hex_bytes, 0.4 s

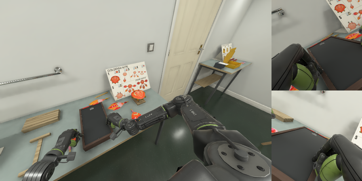R -192 556 358, -53 83 15, -56 -49 67, 0, tips 21 44 80, 17 51 125, 6 43 75, -10 40 66, -22 39 59. L -335 547 275, 14 84 53, 29 48 -83, 0, tips 21 -44 80, 18 -42 122, 6 -43 74, -10 -40 66, -22 -38 60. Base. Camera 604, 0 60 80, 100 0 0

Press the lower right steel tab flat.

803804806800800800FFF80080080080B7EC7F280080080080080080080080080084D7F482E800800800FFF8008008007F87C5815800800800800800800800800800800800800
